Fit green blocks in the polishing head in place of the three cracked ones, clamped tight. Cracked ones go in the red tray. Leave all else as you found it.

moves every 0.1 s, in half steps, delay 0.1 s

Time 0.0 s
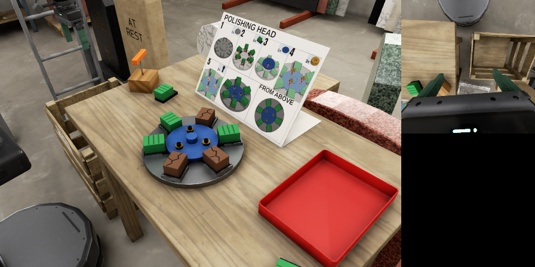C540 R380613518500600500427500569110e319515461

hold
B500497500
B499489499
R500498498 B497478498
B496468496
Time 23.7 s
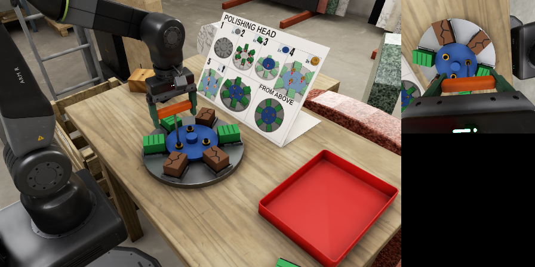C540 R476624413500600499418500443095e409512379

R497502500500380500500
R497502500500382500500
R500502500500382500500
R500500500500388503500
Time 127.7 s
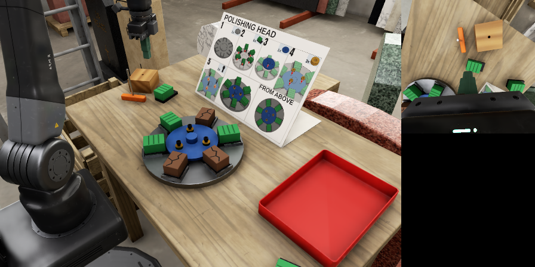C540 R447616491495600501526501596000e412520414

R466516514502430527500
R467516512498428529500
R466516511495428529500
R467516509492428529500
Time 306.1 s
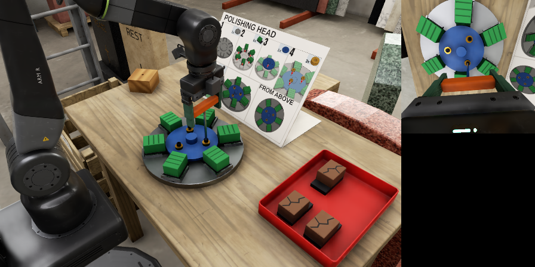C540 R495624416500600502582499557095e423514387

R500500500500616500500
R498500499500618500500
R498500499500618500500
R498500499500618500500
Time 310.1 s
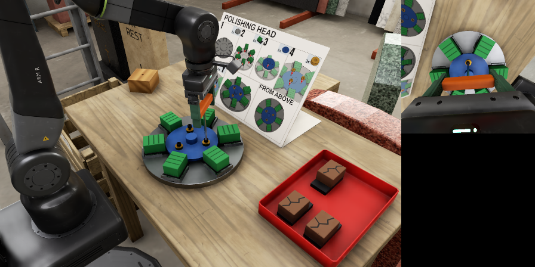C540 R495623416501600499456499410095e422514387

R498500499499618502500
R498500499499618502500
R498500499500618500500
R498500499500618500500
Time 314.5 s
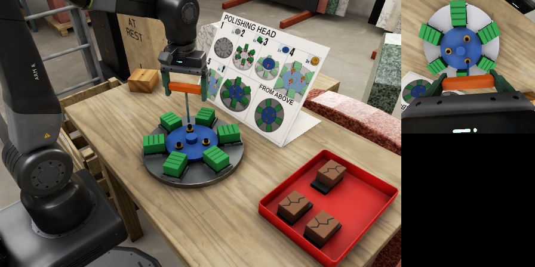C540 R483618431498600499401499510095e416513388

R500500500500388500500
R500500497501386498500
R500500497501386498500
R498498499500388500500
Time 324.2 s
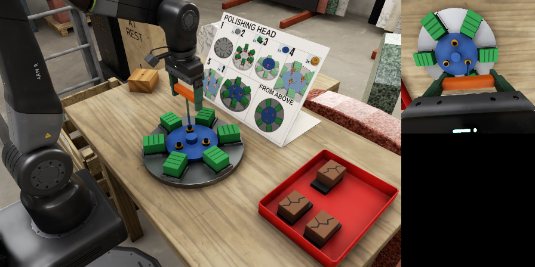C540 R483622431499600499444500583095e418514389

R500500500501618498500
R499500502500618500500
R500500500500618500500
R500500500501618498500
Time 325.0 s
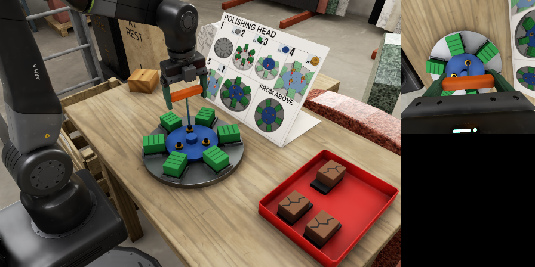C540 R483622431500600501597500526095e417514389

R500500500498618499500
R501498498501610498500
R500492497501570498500
R498484499501518498500
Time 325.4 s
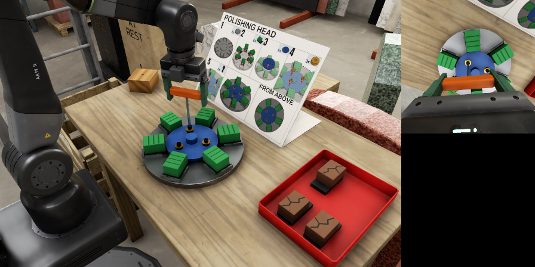C540 R483622431501600501588499453095e417514389

R500482500498456499500
R500486500498408499500
R498492499500388500500
R498496499502388501500
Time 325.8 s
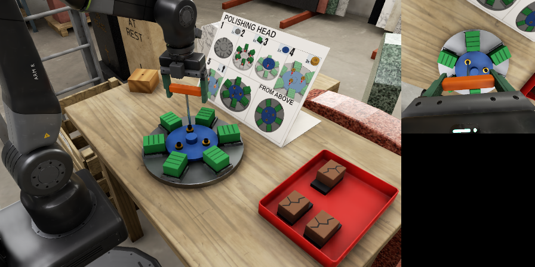C540 R483619431502600501599499486095e416513387

R498500499502388501500
R498500499500386500500
R498498499500386500500
R498498499500386500500
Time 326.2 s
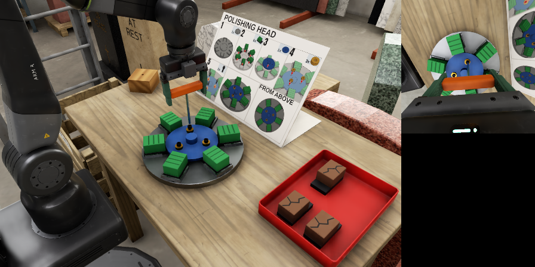C540 R483619431500600502576499565095e416513387

R498500499500386500500
R498500499500386500500
R498498499500386500500
R498498499500386500500
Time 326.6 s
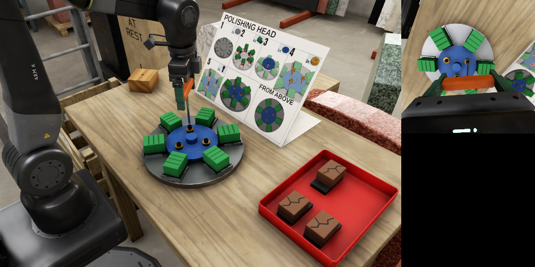C540 R483619431498600501511499599095e416513388

R498498499500386500500
R500498500500386500500
R501498498500386500500
R500500497500386500500
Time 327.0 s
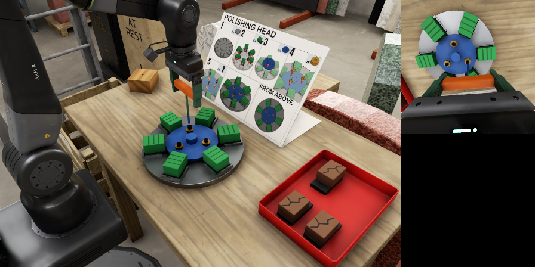C540 R483619431498600500432499573095e417513388

R498500499501386498500
R498500499501386498500
R498498499500386500500
R500498500500386500500
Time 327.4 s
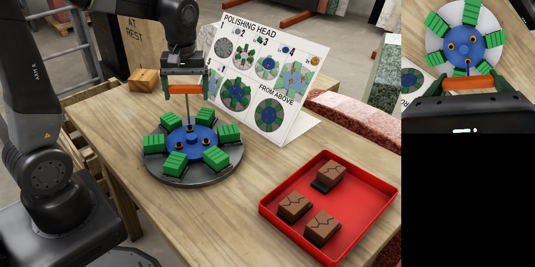C540 R483619431499600499401499485095e417513388

R500498500500386500500
R501500498500386500500
R500500500500386500500
R500502500500390500500
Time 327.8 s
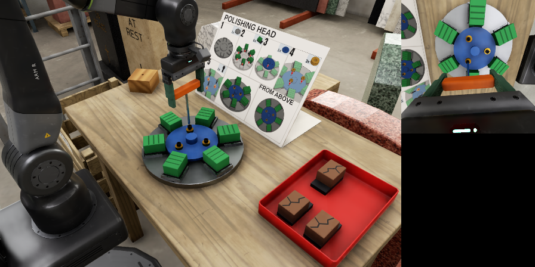C540 R483619431500600498447499415095e416513388

R498504499501418498500
R498508499501450498500
R498512499500476500500
R500514500
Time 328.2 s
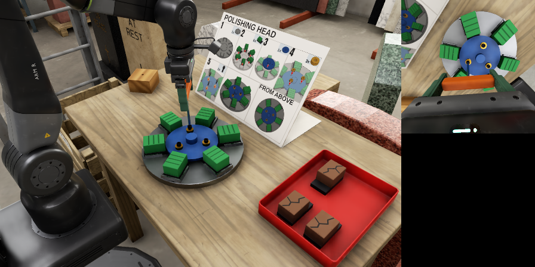C540 R483620431502600499495499400095e416513388

hold
R498502499500500500500
hold
hold
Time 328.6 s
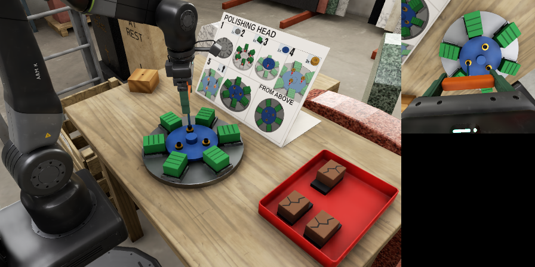C540 R483622431501600499499499400095e417514389

R498500499500548500500
R500500497500598500500
R500500497500616500500
R498500499500616500500
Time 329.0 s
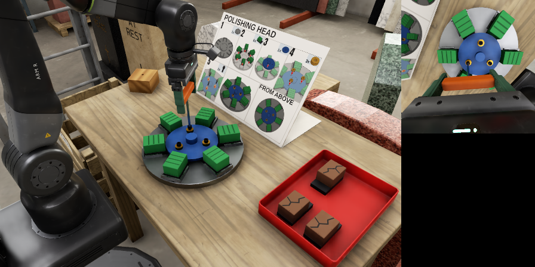C540 R483622431501600499454499411095e417514389

R498500499500616500500
R498500499500618500500
R498500499500618500500
R498500499500618500500
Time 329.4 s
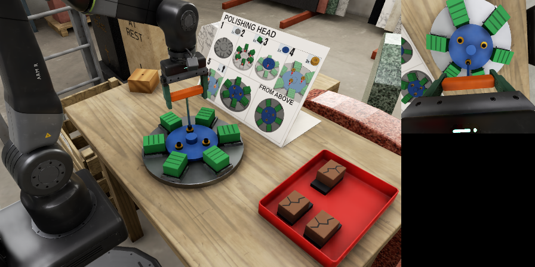C540 R483622431500600499405499469095e418514389

R498500499500618500500
R500500500500618500500
R500500500500616500500
R500500500500616500500
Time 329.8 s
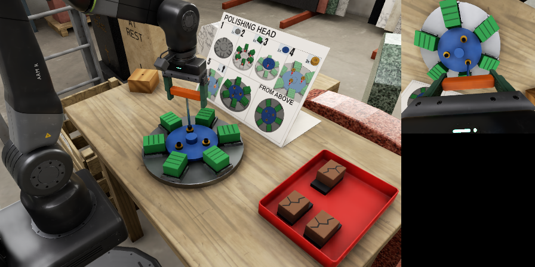C540 R483622431499600499416499554095e418514389

R500500500501618498500
R499500502501618498500
R500500500501618498500
R500500500500616500500
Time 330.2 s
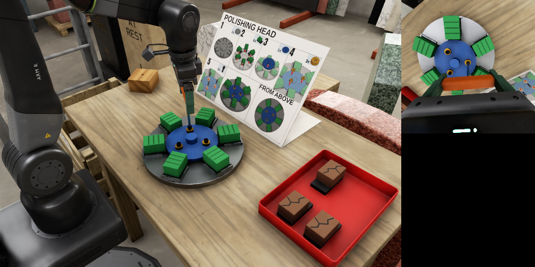C540 R483622431499600500499500600095e418514389

R500500500500616500500
R500500500501618498500
R500500500501618498500
R500500500500618500500
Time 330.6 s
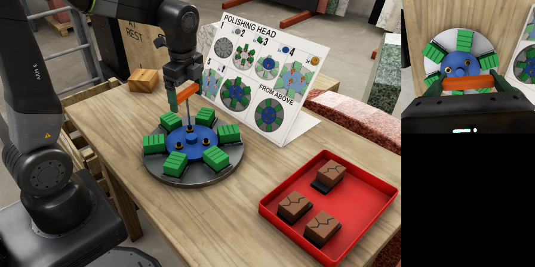C540 R483622431499600501569499572095e417514389

R500500500500618500500
R500500500500616500500
R501500498500616500500
R501500498500610500500
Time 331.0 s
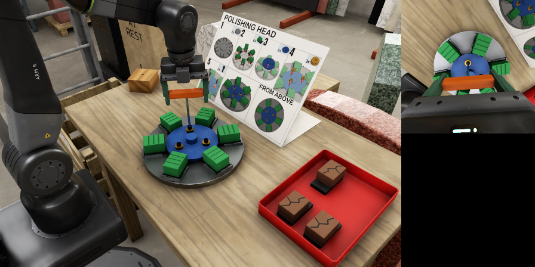C540 R483622431501600501598500482095e417514389

R498492499498570499500
R498484499498516499500
R498482499500456500500
R498486499500410500500
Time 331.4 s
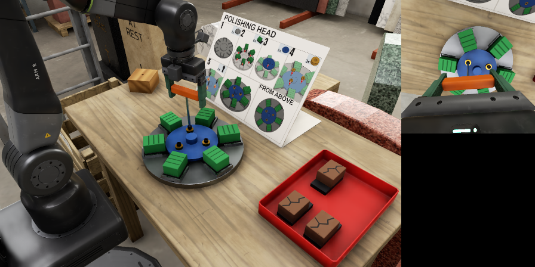C540 R483621431501600500584499445095e416513388

R500492500500390500500
R498496499500386500500
R498500499502386501500
R498500499502386501500
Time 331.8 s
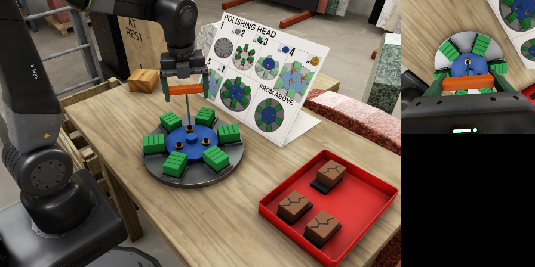C540 R483619431501600501599499517095e416513387

R498498499500386500500
R498498499500386500500
R498498499500386500500
R498500499500386500500
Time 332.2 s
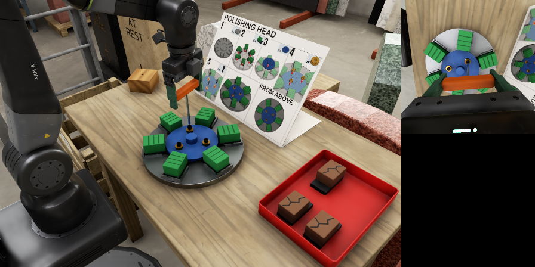C540 R483619431499600501551499586095e416513388

R498500499500386500500
R500498500500386500500
R501498498500386500500
R500498497500386500500
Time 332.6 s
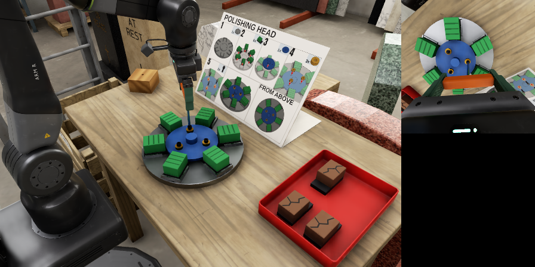C540 R483619431498600500468499595095e417513388

R498500499500386500500
R498500499500386500500
R498498499500386500500
R498498499500386500500
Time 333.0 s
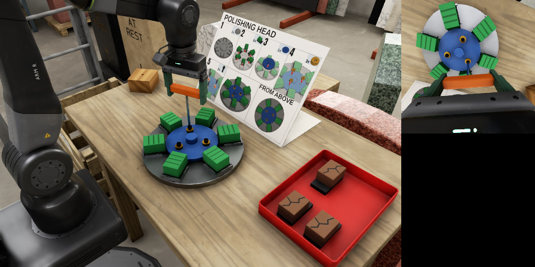C540 R483619431499600499407499538095e417514388

R500498500500386500500
R501500498500386500500
R501500498500386500500
R500498500500386500500
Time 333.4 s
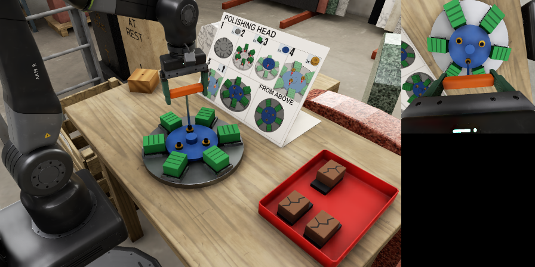C540 R483619431500600498411499455095e417513388

R500500500502386501500
R498502499502390501500
R498506499500418500500
R498508499501450498500
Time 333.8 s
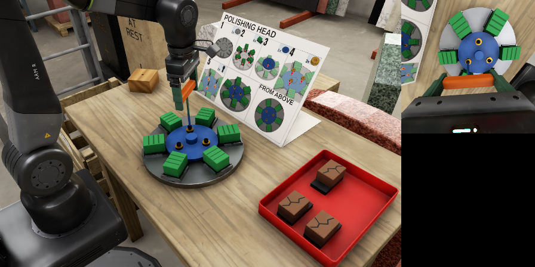C540 R483620431501600499483499402095e417513388

R498510499500476500500
R498512499
R498510499
R498508499500500500500
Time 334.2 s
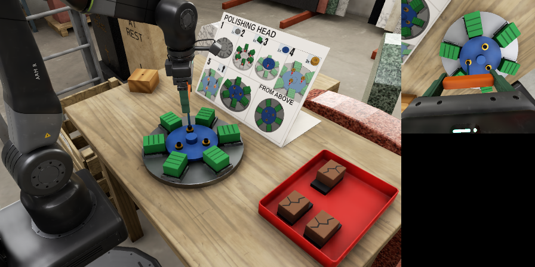C540 R483621431501600499499499400095e417514389

hold
hold
R500504500500550500500
R498502499500598500500
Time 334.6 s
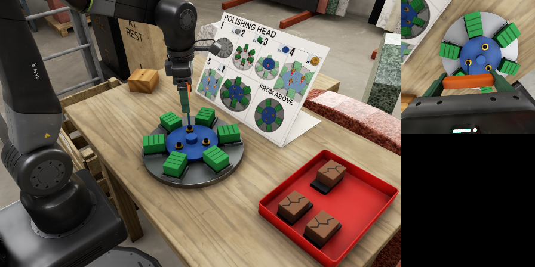C540 R483621431501600500499500400095e417514389

R498502499500616500500
R498502499500620500500
R500502500500620500500
R500502500500620500500
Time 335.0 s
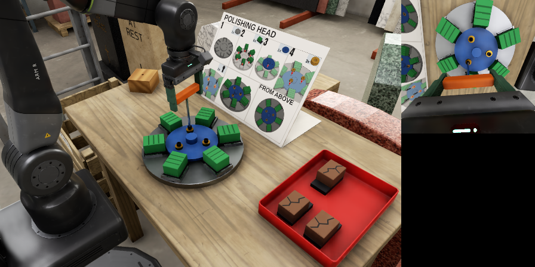C540 R483622431501600499421500439095e417514389

R498502499500620500500
R498502499500620500500
R498502499502620501500
R500502500502618501500
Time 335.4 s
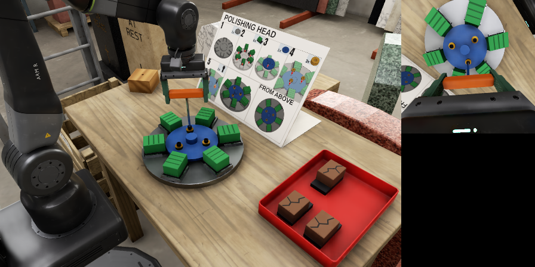C540 R483622431500600499401500512095e417514389

R499502502500618500500
R499502502500620500500
R500502500501620498500
R500502500501620498500
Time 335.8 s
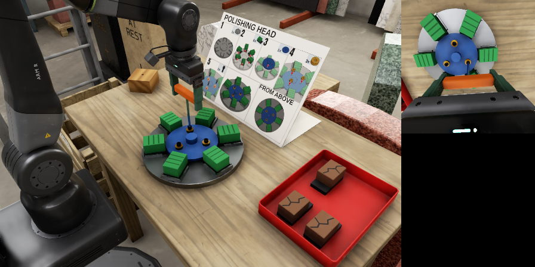C540 R483622431499600499446500584095e418514389

R500502500500620500500
R500502500500618500500
R500502500501618498500
R500502500501620498500
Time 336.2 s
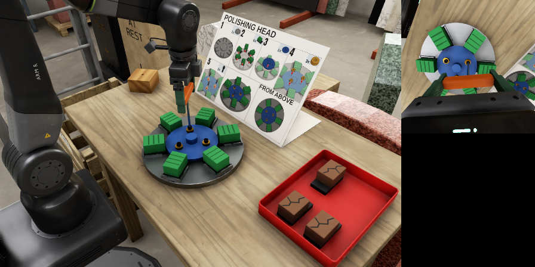C540 R483622431498600501531500595095e418514389

R500502500500620500500
R502502501500618500500
R500502500500618500500
R501502498501620498500
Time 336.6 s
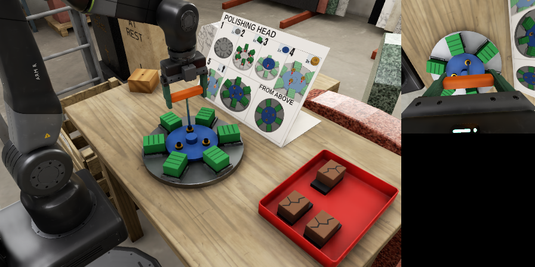C540 R483622431500600501593500536095e417514389

R501502498500620497500
R501500498498610499500
R501492498500570500500
R501484498500518500500
